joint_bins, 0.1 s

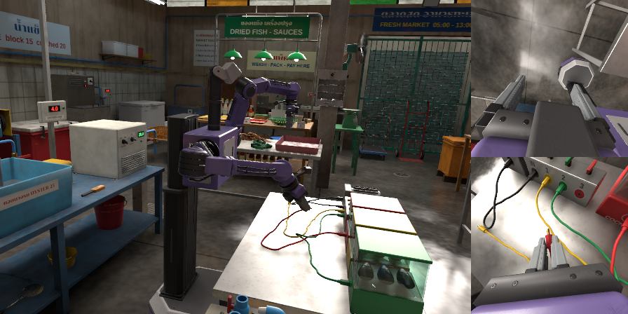R joints 130 75 47 123 83 49 -13, 513 -225 884, 47 44 -77, 68 -73 0, 13. L joints 168 -14 -51 98 50 -102 -20, 364 459 1112, 0 0 -100, 0 -100 0, 94. Torso joints 630. Base. Camera 539 -1496 1357, -24 95 -22, 97 25 5

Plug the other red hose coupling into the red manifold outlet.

125 120 130 128 108 129 162 1 128 128 128 128 128 128 128 255 128 128 128 128
